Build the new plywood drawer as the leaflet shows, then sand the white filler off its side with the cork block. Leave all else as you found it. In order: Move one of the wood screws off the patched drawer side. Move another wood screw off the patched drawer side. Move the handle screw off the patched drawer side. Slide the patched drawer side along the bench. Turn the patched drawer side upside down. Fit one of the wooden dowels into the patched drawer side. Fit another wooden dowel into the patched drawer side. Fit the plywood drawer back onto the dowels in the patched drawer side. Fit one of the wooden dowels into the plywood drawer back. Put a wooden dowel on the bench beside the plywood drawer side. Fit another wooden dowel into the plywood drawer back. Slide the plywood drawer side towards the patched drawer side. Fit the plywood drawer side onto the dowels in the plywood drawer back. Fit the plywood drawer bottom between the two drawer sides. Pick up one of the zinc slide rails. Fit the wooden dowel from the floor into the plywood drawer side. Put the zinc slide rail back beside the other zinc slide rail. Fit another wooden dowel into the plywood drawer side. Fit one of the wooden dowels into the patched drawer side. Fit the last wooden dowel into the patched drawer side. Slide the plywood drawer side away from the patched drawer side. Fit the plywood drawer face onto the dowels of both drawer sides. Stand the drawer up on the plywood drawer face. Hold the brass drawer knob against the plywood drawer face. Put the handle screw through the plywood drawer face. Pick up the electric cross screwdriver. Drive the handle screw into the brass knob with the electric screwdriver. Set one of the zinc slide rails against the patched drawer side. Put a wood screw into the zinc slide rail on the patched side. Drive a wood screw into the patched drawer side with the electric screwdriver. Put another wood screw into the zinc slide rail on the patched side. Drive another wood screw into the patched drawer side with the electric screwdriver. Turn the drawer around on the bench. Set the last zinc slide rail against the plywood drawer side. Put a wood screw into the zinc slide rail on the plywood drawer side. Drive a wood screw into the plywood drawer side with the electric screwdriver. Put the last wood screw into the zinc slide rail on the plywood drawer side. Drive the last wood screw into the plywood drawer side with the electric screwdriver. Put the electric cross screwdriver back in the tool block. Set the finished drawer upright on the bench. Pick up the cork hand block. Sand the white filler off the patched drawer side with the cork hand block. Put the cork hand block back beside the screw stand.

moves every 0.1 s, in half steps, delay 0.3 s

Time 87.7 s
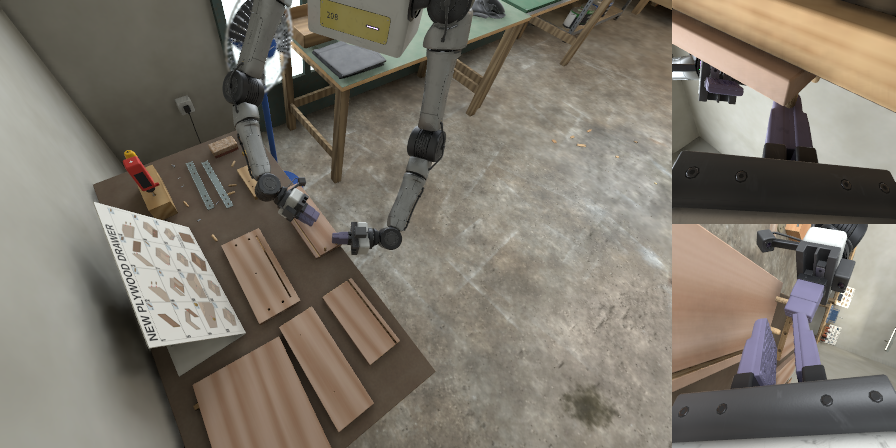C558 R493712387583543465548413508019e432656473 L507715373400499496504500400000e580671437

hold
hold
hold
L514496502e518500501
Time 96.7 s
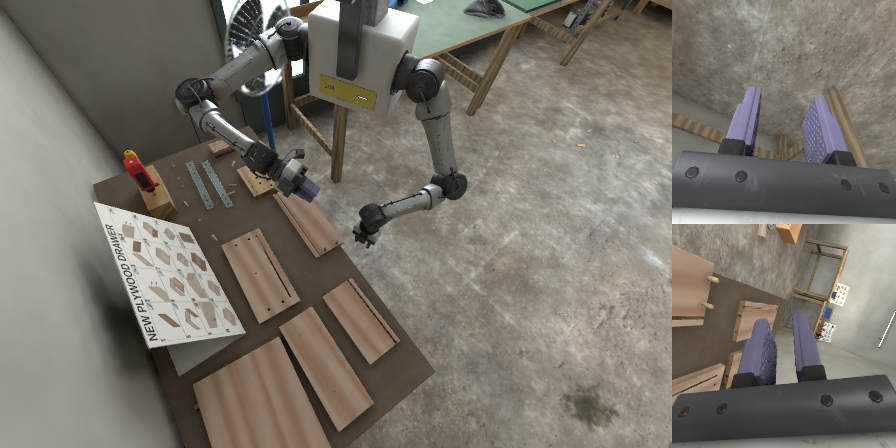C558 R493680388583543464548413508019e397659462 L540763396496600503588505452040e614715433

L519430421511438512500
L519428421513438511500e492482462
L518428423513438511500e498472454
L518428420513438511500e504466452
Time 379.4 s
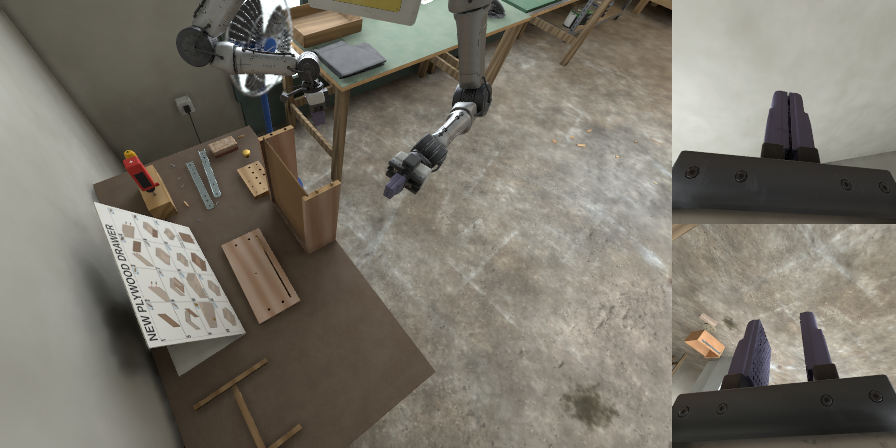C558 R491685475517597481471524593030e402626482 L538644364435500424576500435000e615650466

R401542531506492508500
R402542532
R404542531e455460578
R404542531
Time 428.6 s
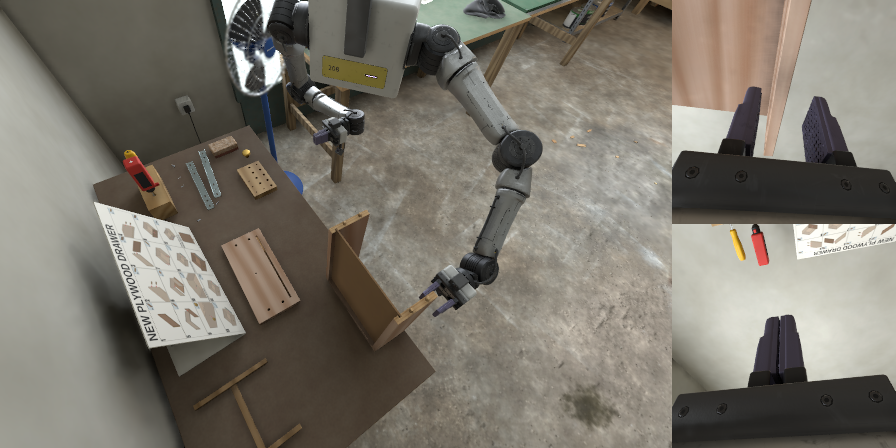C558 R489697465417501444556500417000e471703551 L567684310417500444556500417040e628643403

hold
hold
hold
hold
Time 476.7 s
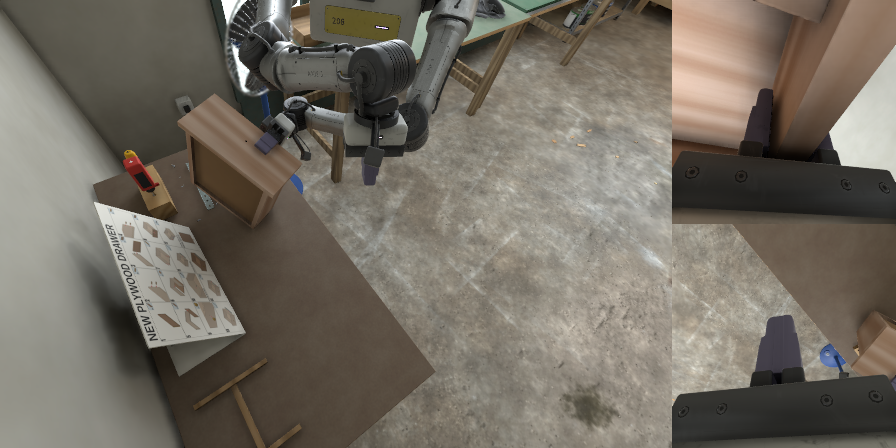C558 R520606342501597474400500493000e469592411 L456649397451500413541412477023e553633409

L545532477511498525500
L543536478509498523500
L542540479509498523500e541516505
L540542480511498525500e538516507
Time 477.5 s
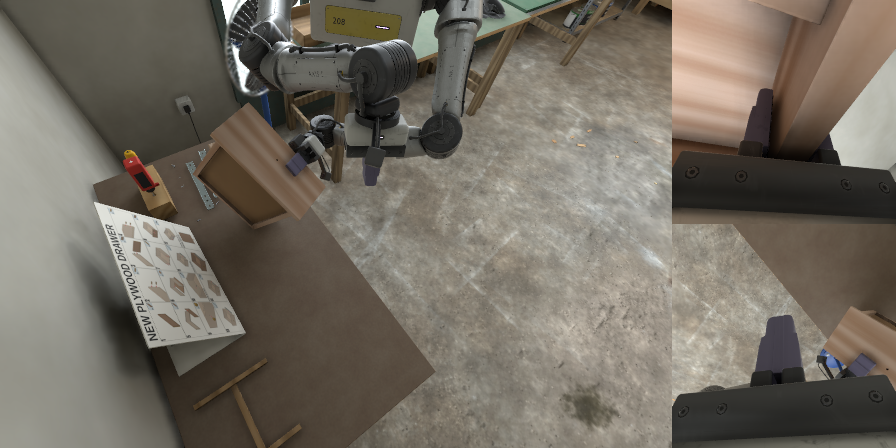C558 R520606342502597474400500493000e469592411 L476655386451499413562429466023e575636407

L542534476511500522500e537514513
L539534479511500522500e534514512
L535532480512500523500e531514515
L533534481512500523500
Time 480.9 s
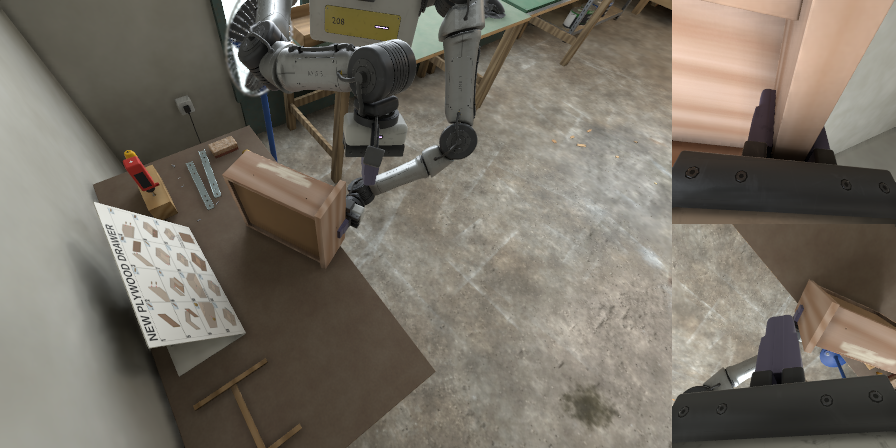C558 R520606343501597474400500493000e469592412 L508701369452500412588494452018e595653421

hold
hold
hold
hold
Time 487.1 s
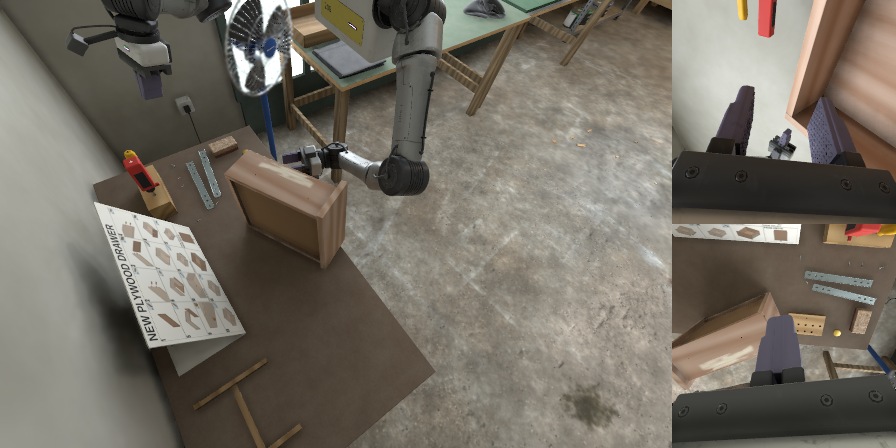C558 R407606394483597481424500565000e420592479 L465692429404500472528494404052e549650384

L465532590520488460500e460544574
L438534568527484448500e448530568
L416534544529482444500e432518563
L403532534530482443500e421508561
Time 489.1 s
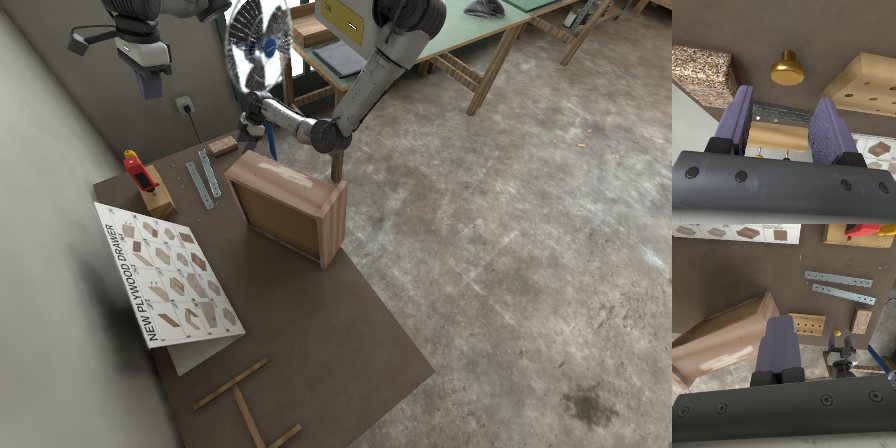C558 R407606394483597481424500565000e420592479 L421716470459586472557500418052e503663433

L495522496
L496512498
L500504500502500499500
hold
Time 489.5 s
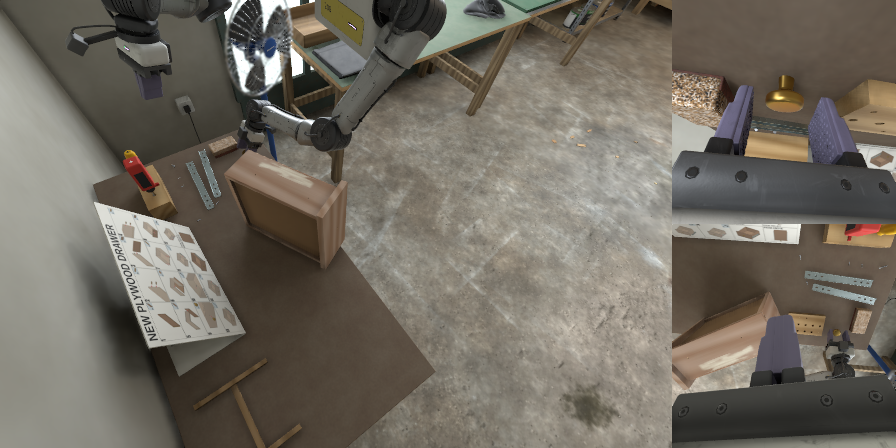C558 R407606394483597481424500565000e420592479 L420723469459586472557500418052e503664436

L502500499500500500460
L500500500500500500460
L500500500500500500460
hold
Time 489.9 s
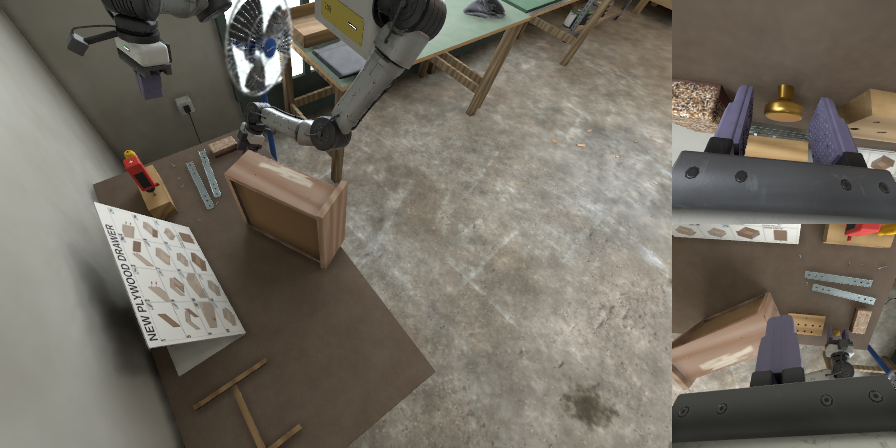C558 R407606394483597481424500565000e420592479 L420725469459587472556500417052e503664436

L500500500500500500460
L500500500500500500461
hold
hold
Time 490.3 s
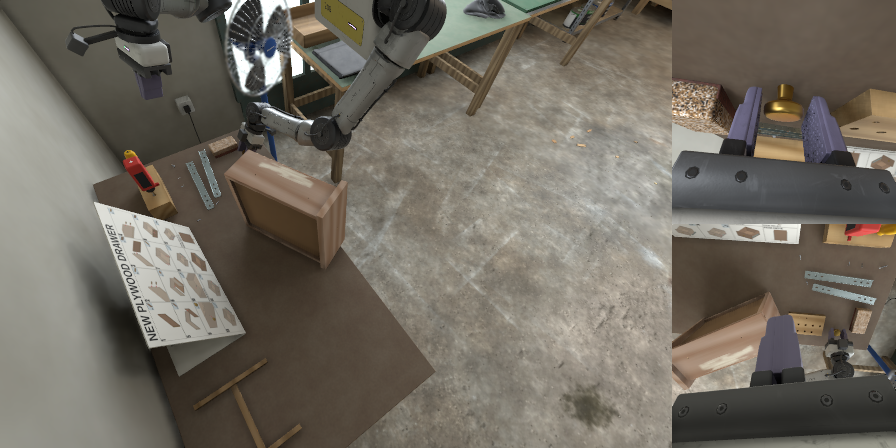C558 R407606394483597481424500565000e420592479 L420725469459587472556500417035e503664436

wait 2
L501486502e496496491
L508470504
L524454509
L545444517
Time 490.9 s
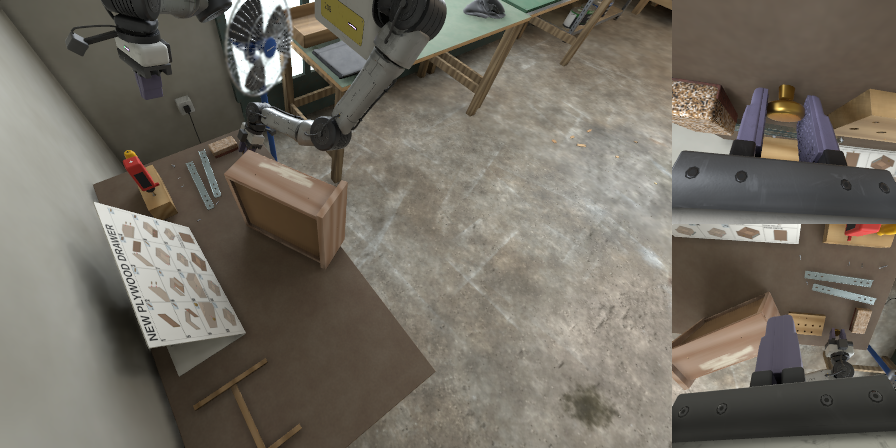C558 R407606394483597481424500565000e420592479 L420725469459587472556500417030e503664436

L567440523
L578444525e539514476
L571456522
L552468517
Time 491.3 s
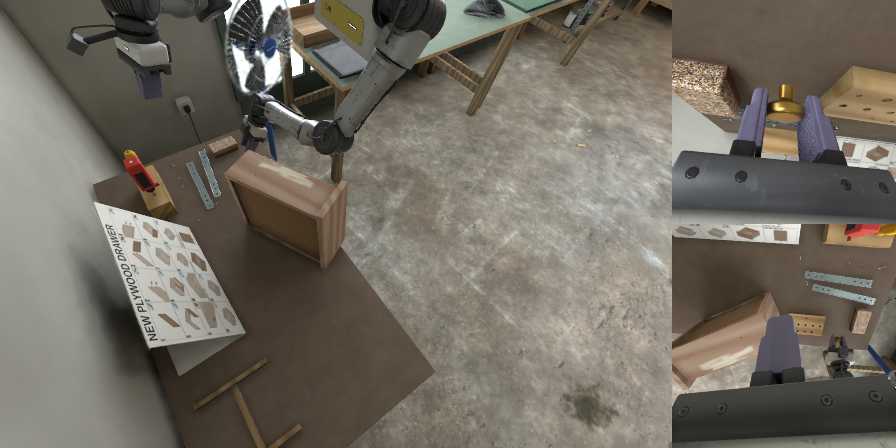C558 R407606394483597481424500565000e420592479 L423717471459587472556501417030e506664432

L527484510
hold
hold
hold
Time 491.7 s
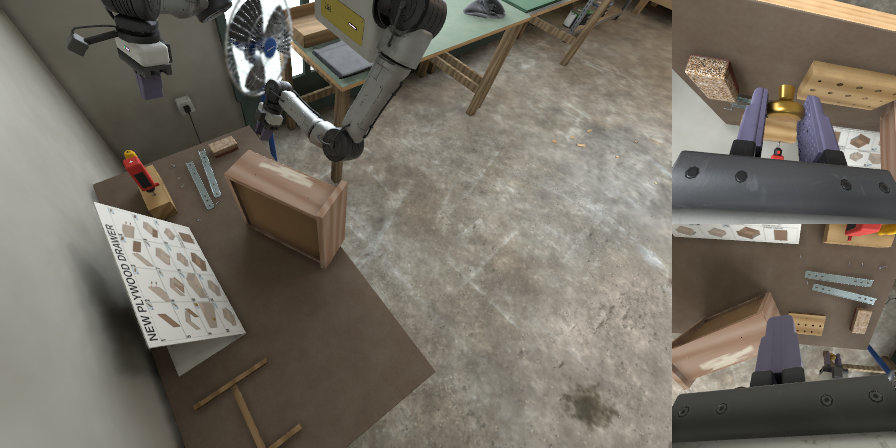C558 R407606394483597481424500565000e420592479 L439706476459587472556501417030e513667428

L500498500 B500500501
B500500506
B500500516
B500500528
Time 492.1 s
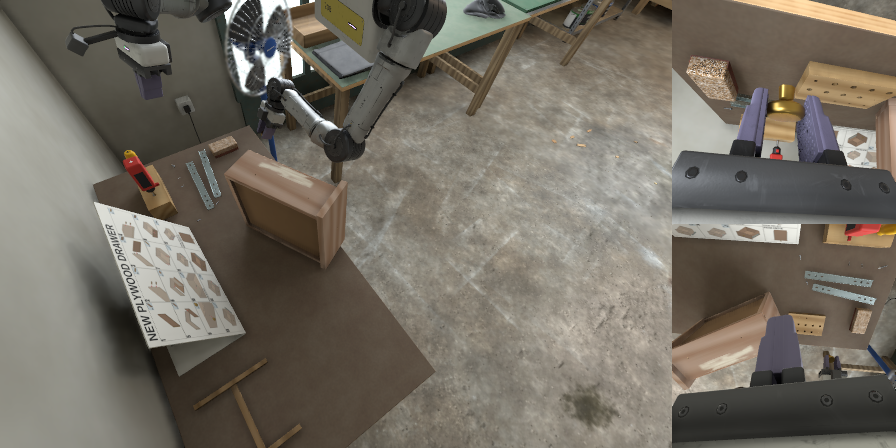C558 R407606394483597481424500565000e420592479 L440705476459587472557500418030e514667428

B500500539
B500500549
B500500558
B500500566
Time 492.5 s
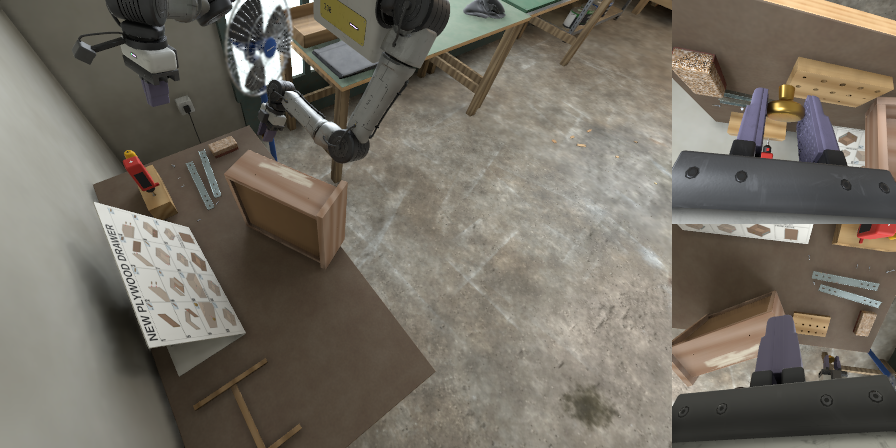C558 R414606387484597480420500561000e421592474 L442705471461587470561500421030e517667428

B500500572
B500500576
B500500579
B500500580
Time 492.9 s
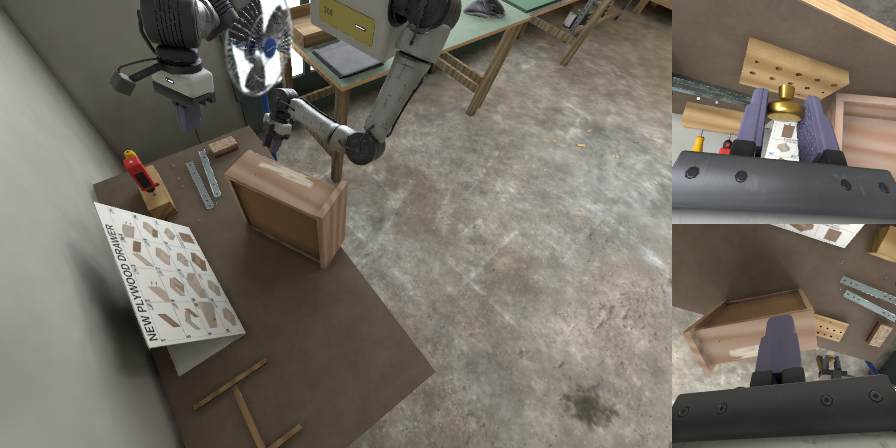C558 R437606369488597477411499545000e428592457 L449705457467587463574500433030e530667427

B500500579
B500500575
B500500570
B500500564
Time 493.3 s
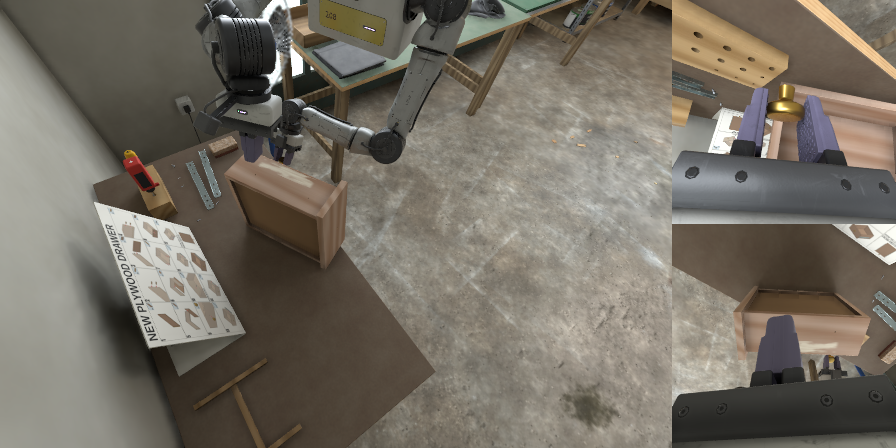C558 R471606352494597475403499523000e441592435 L463705440476587456588500453030e548667431

B500500557
B500500548
B500500537
B500500526
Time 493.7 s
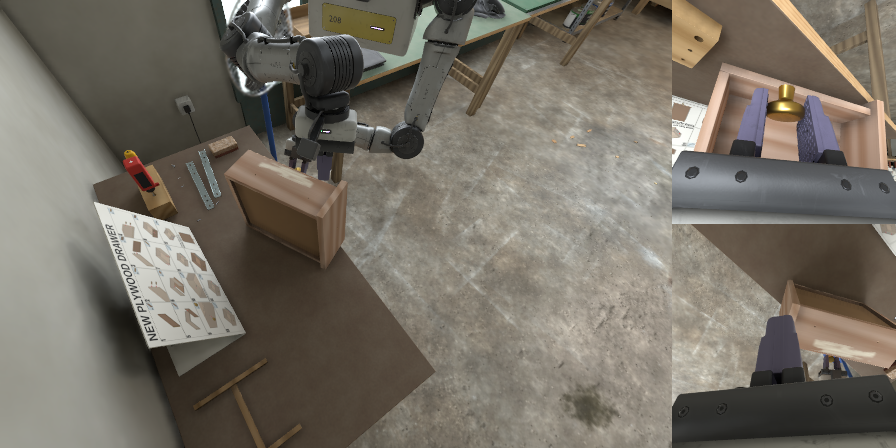C558 R503606344499597474400499503000e458592419 L477705429485587452596500471030e563667437

B500500515
hold
hold
hold
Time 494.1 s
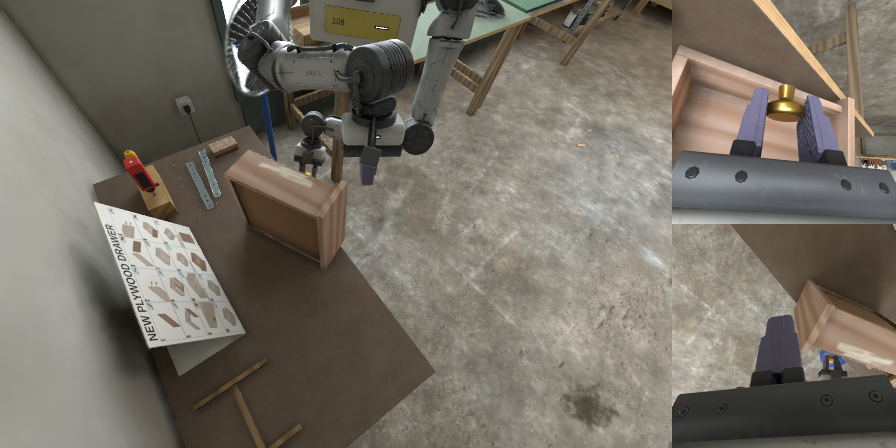C558 R520606342501597474400499493000e468592412 L485705424490587451598500481030e571667442

hold
hold
R481510511500500500530
R459520522
R435532533e410532509
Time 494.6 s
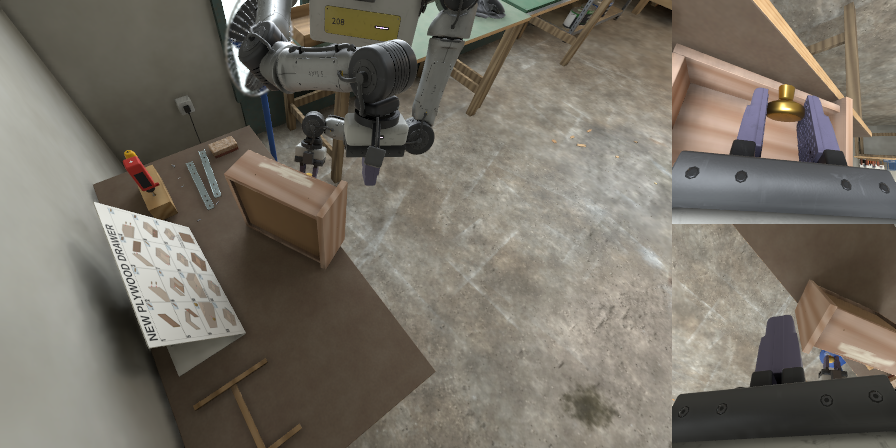C558 R520606342501597474400500492000e469592411 L485705424491587451598500482030e571667442

R419540542e385522515
R410546546e379524524
R409548549e385524532
R411546548e392526539
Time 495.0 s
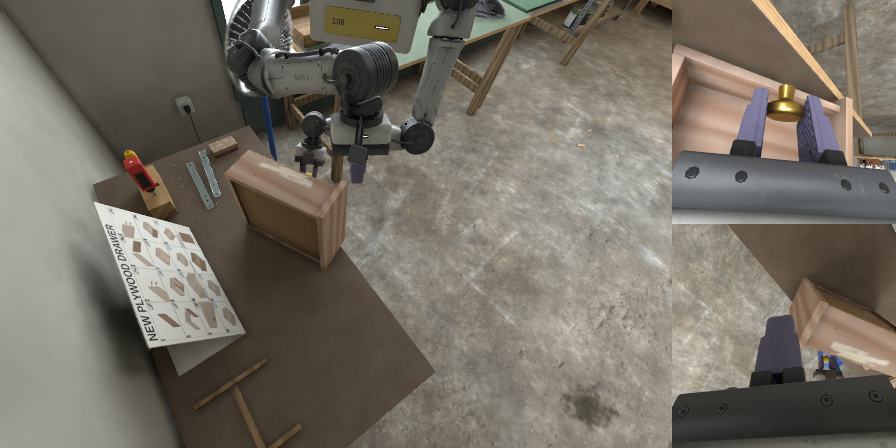C558 R514609346502597474400500492000e458597412 L485705424491587451598500482030e571667442

R408546547e402532545
R408546547e408534550
R409546549
R409546549
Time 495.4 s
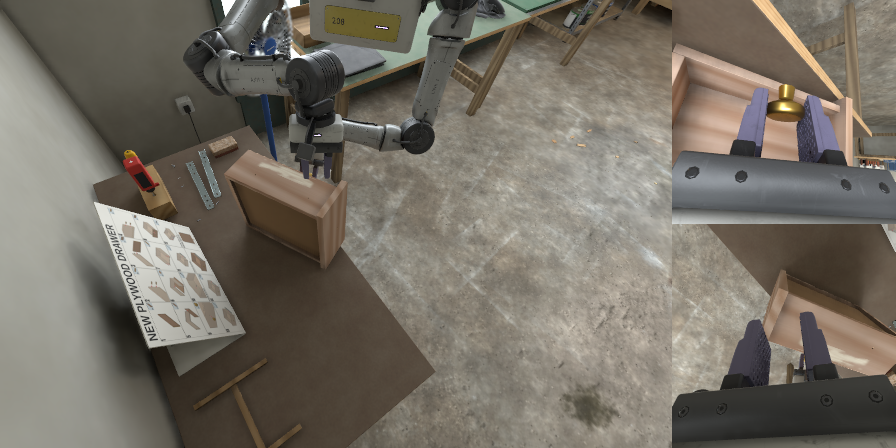C558 R493620357502596474400500492030e433602419 L485705424491587451598500482030e571667442

R411544548
R410544546500502500500
R410546546500504500500
R411546548502512499500
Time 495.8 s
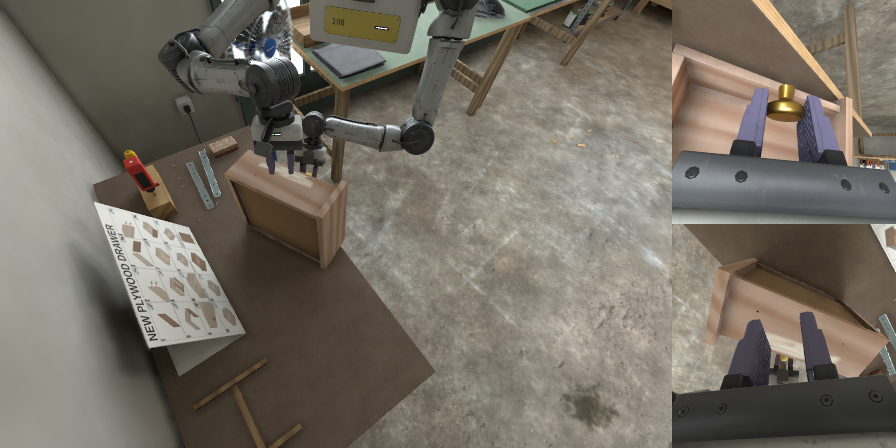C558 R474630367502597474400500492030e414609431 L485705424491587451598500482030e571668442

R411544548503520498500
R410544546505530496500
R408546547504540495500
R409546549504546495500
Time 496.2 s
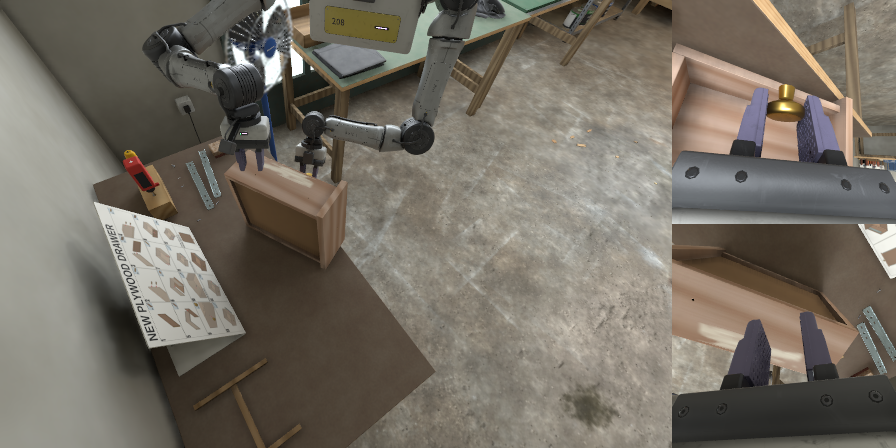C558 R454639377501597474400500497030e399613447 L485705424491587451598500482030e571668442

R409544549504548495500e464510579
R411544548504550495500
R411546548502550493500
R409546549502550493500
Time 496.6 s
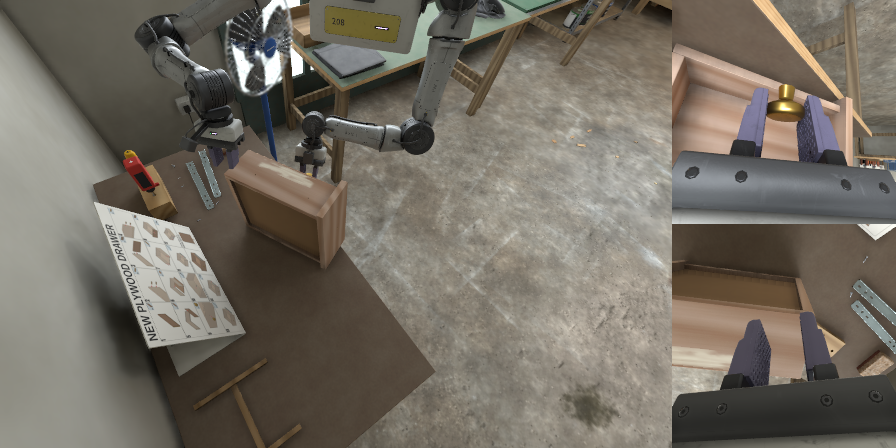C558 R437648386498597476402503520030e388615463 L485705424491587451598500482030e571668442

R411548551504552495500
R422554552505552494500
R433562557505550494500
R436568562504550495500
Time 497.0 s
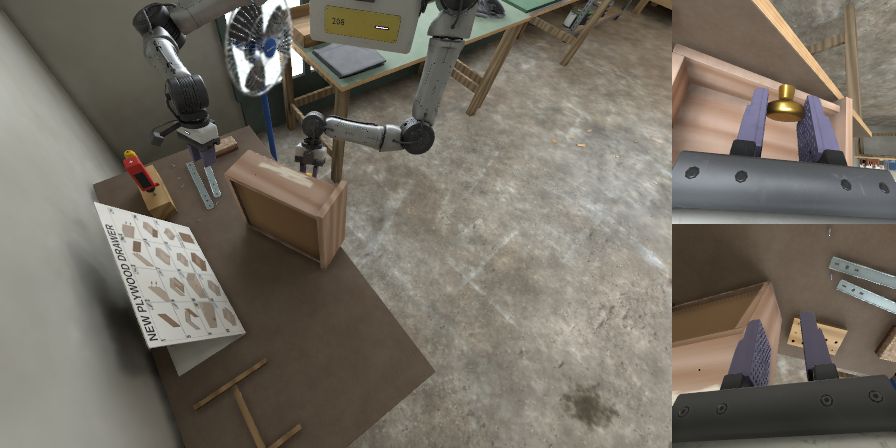C558 R416659398495598480419507558030e381615480 L485705424491587451598500482030e571667442

R436568562504550495500
R436568562502550493500
R438568561502550493500
R436568562504550495500
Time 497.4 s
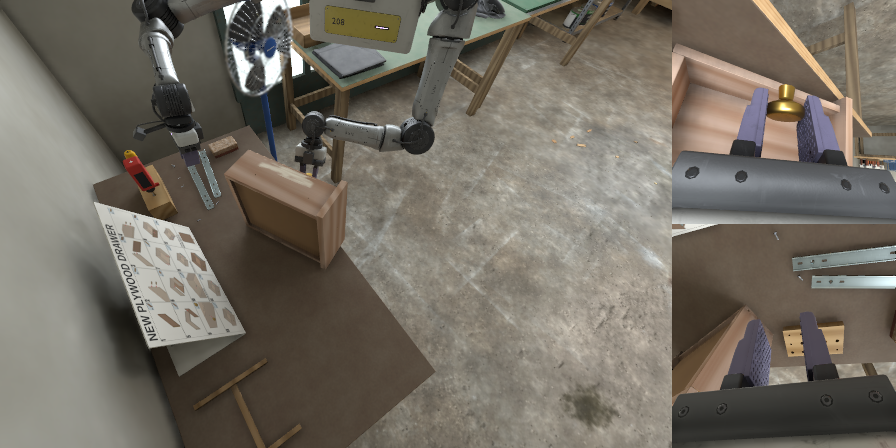C558 R400672410493599486446508584030e377612493 L485705424491587451598500482030e571667442

R436568562504550495500
R437566559502550493500
R438568561504550495500
R438568561504550495500
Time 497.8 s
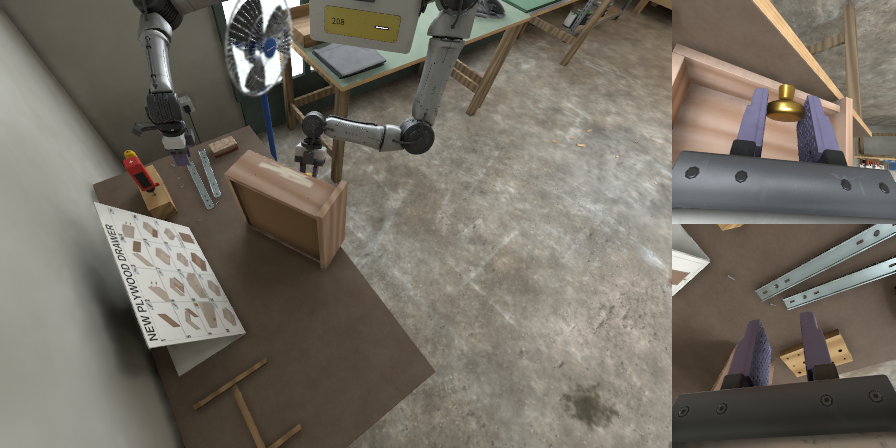C558 R386687423493599491482507598030e376610502 L485705424491587451598500482030e571667442

R438568561502550493500
R438568561502550493500
R441564558504548495500
R451552548504538495500
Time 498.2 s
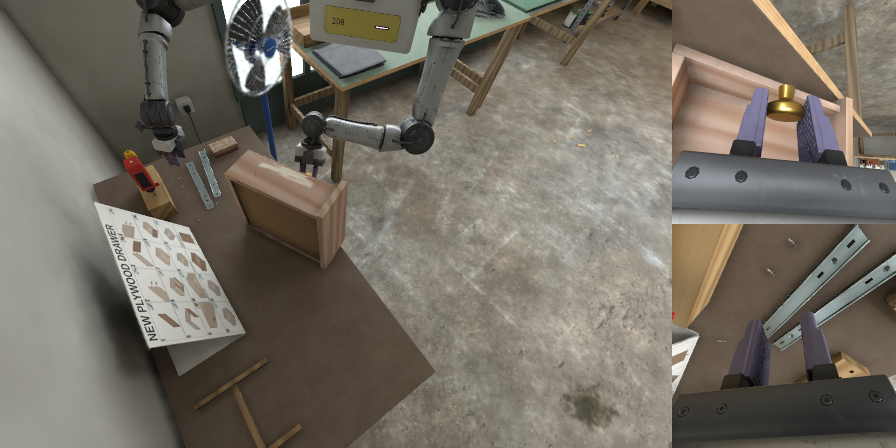C558 R373701436495600496519505598030e376610507 L485705424491587451598500482030e571667442

R465538533502528496500
R480520517502516499500
R494506505
hold
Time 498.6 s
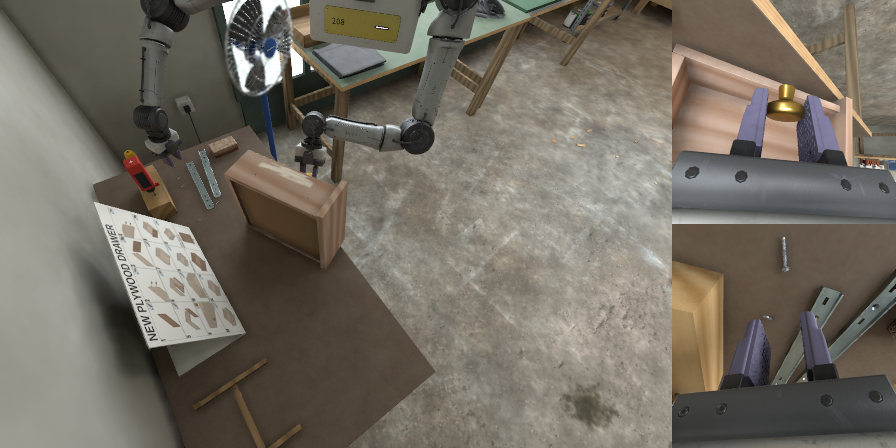C558 R360715448500600499551501586030e377615508 L485705424491587451598500482030e571667442

hold
R502518499
R502538499
R504544499500498500500
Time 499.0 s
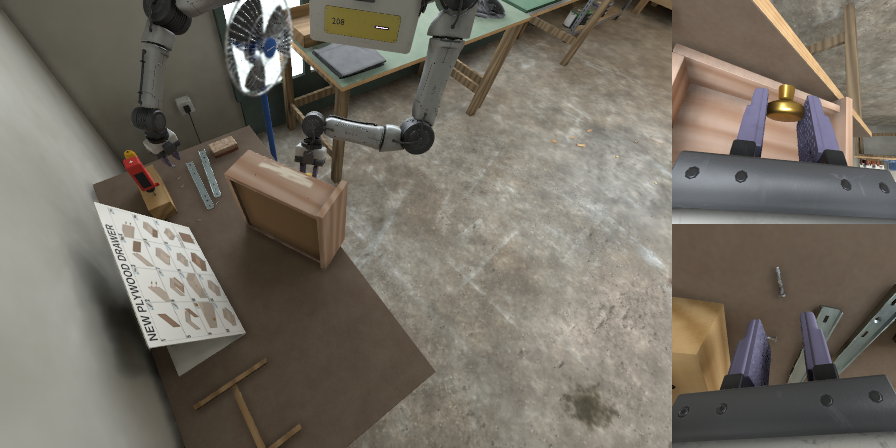C558 R358718451500600500557500582030e378616508 L485705424491587451598500482030e571667442

R502538499
R498530501
R500522500
R500512500
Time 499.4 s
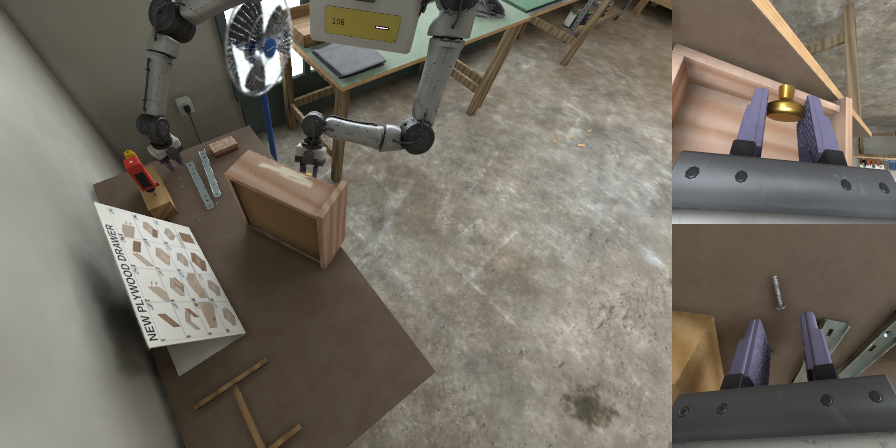C558 R359724451500600500557500582030e380622506 L485705424491587451598500482030e571667442

hold
hold
R498500501500500500470
hold
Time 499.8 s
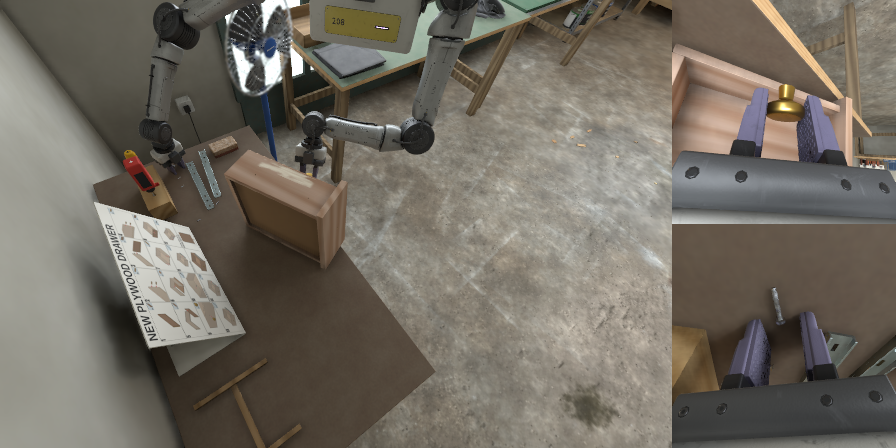C558 R358729451500600500556500583030e382626505 L485705424491587451598500482030e571667442

hold
hold
hold
hold
hold
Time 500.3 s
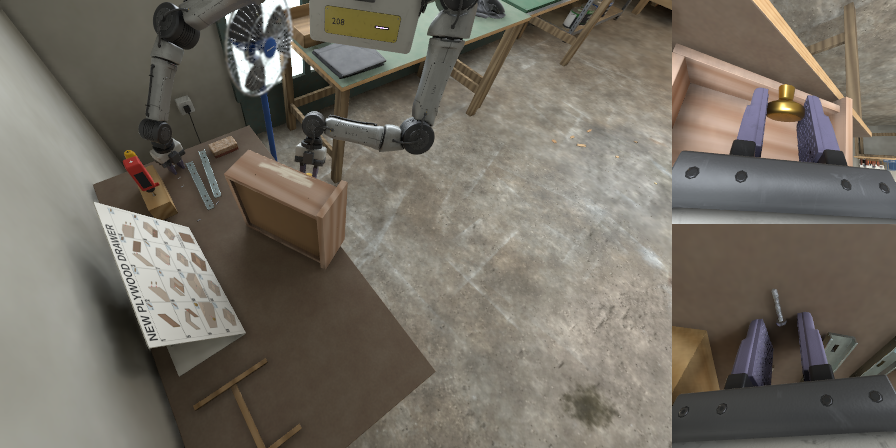C558 R358729451500600500556500583021e382626505 L485705424491587451598500482030e571667442

hold
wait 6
R500482500 L521508495506498498500
R504466499498498501500 L545520490513494498500
R527460493494482505500 L573530481522490499500
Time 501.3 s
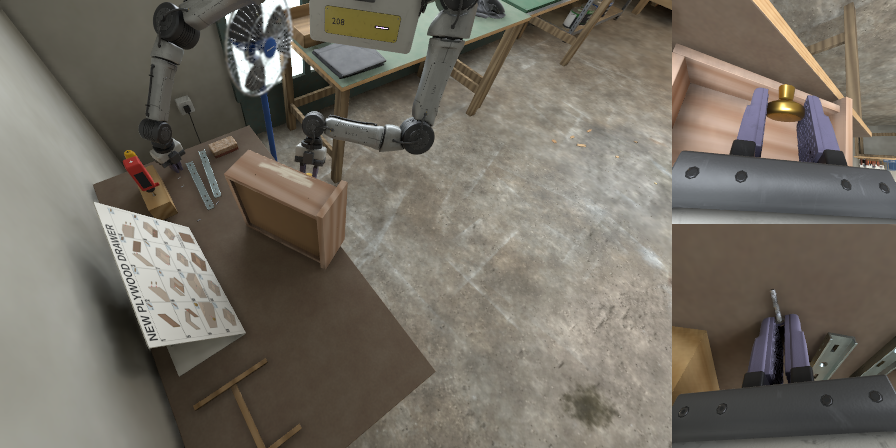C558 R358729451500600500556500583007e382626505 L485705424491587451598500482030e571667442

R558462487489464508500 L592534477528486497500e576500496
R586472482485450511500 L604530469532482496500e578494492
R601480475483442515500 L599516462533480498500e576490492
R605482475481438519500 L585488467535480504500e571488492
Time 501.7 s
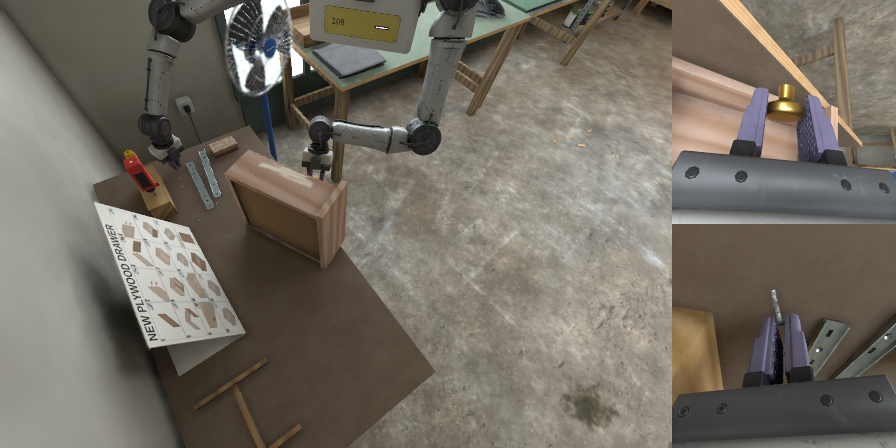C558 R360723450498600498552503585007e380620507 L494708422493591459599501486030e579668443

R605482475481436521500 L565458480535482511500
R605484475482438523500 L523434511530496518500
R605484475485440526500 L483424545523512521500
R604482476487440529500 L459424570517524520500
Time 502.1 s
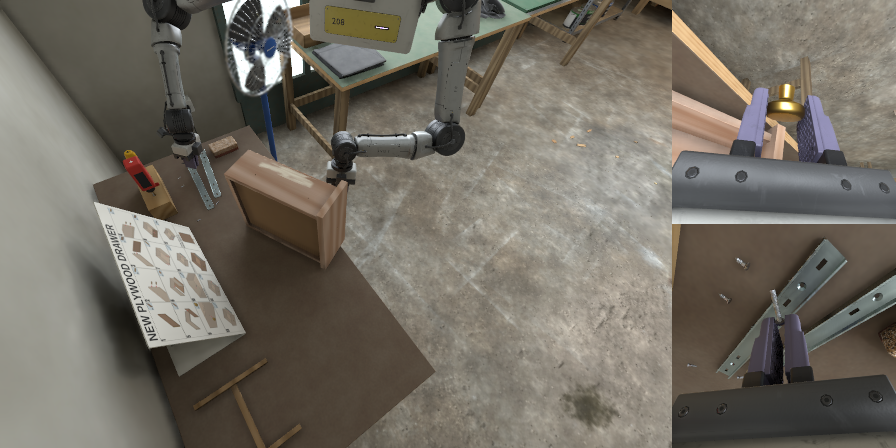C558 R380717445491598483512518598007e378615511 L514711415497598482600503500030e595666441

R604482476486440532500 L458430581512530516500
R605482475488442534500 L465436588509532516500
R607482473487442537500 L475440591507534512500e484502499
R607482473490444540500 L493440585507536502500e482494486
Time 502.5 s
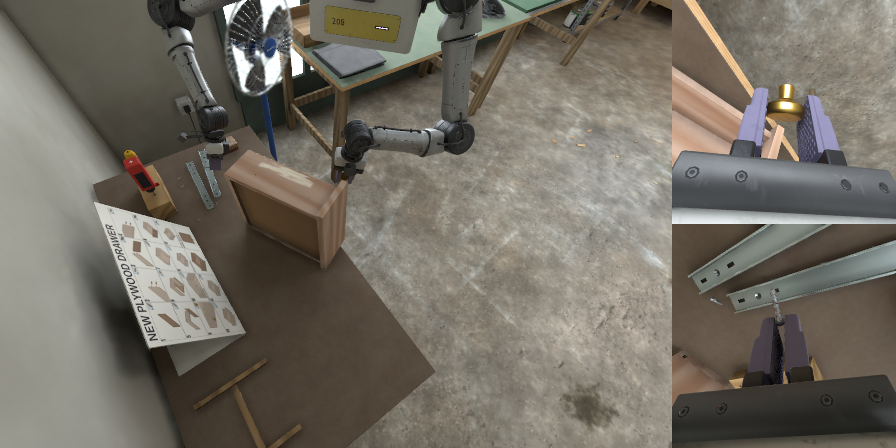C558 R403714440484593467464526590007e379619511 L514696423484599501599516496030e600666441

R606482472491446542500 L506438562505530494500e480476453
R604480469490448544500 L510450497498506484500e482450414
R601480465492450546500 L508462427491480477500e482428391
R595478450494454549500 L499468391487466479500e484414390
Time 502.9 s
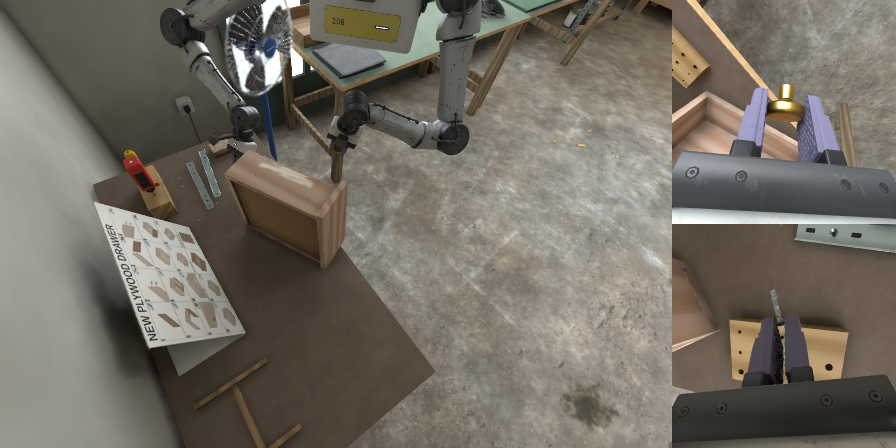C558 R426710435478584450424517563007e385631508 L509683441478597511593525473030e596666441

R590476437495456551500 L490466388487462485500e487408401
R586476432496456552500 L483462393486462491500e485404412
R583478431496458555500 L480458395485462496500e486406423
R583476431497462557500 L478452399484464499500e483426446
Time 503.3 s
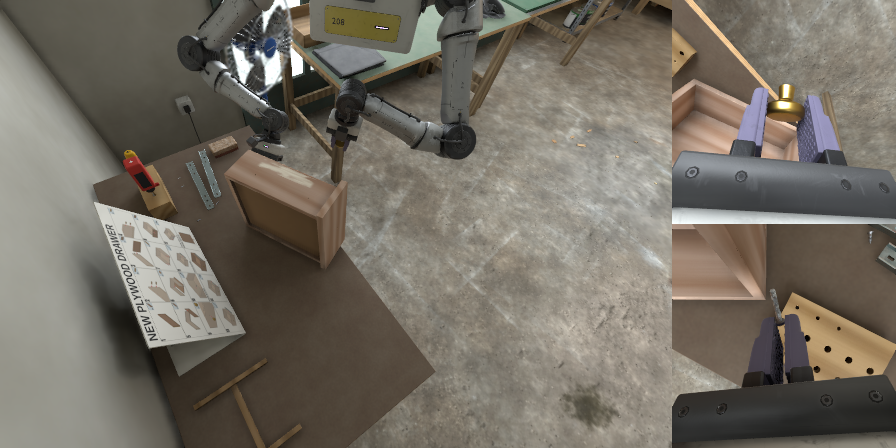C558 R448705427472572436405490530007e396646499 L510673432490599505597511480030e592652420

R586474432497464557500 L475448402483466500500e477448465
R586474432498466558500 L472444404482468503500e473454473
R585476433501470562500 L473444409481470504500e475438466
R586476432501472562500 L477452425484476505500e480442470
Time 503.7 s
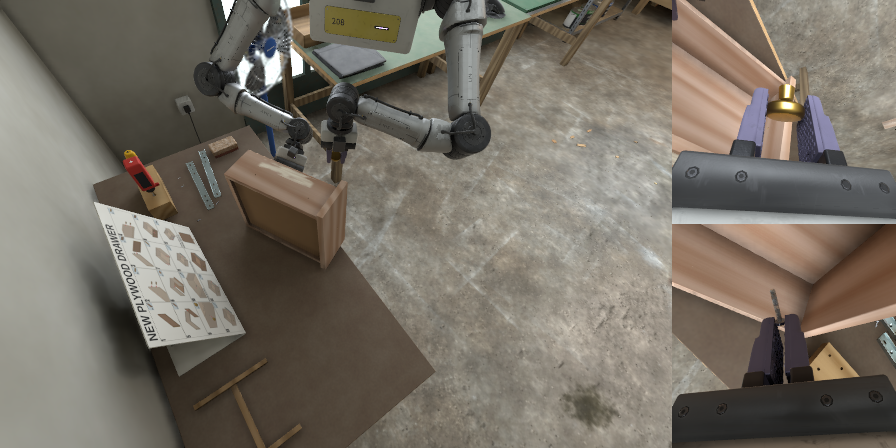C558 R466700412467557425412452502007e409655481 L506665409495600493600506507030e588634405

R585476433501474562500 L485466446490484503500
R577478436501478559500 L491484474494492502500
R564482438501482552500
R535492442500488534500
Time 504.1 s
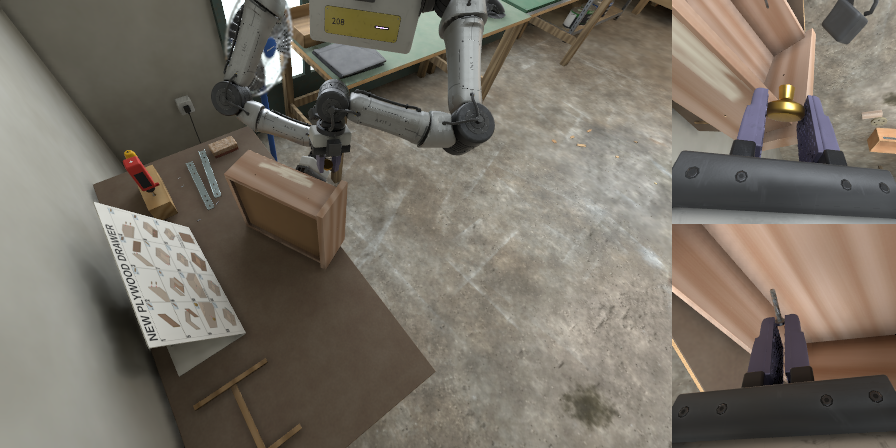C558 R485694397463540416444418486007e426658462 L501653390496598479596510527030e583622398

R504504448501496514500 L500498500500500500500
R484512452 L498498501
R480512455
R487508472
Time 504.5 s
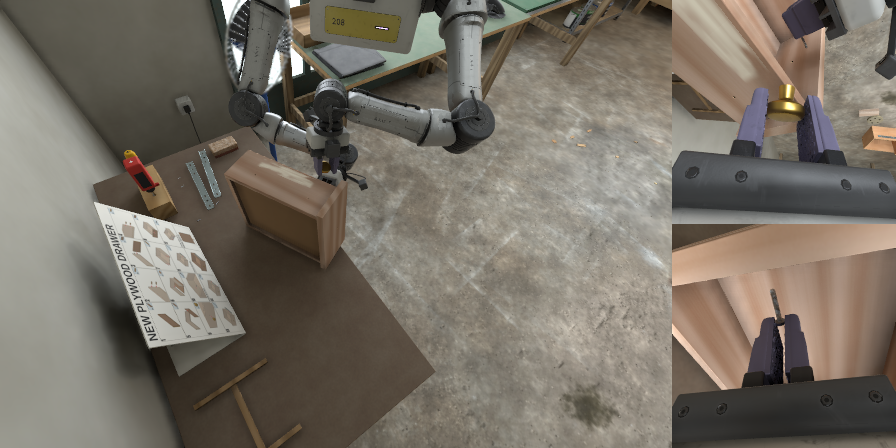C558 R498691384462526411480404481007e441655449 L500651387496597476595511531030e582620397

hold
R500500500
R500500500
hold
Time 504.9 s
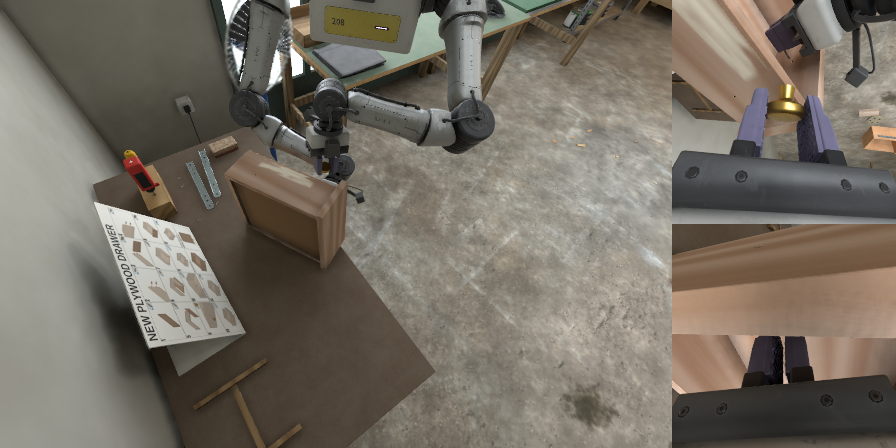C558 R495693375462525411481404481007e442653446 L500651387496597476594511531030e582620397

R504500499501498502500
R510500500
R513500498498500501500
R512500496 L500500500
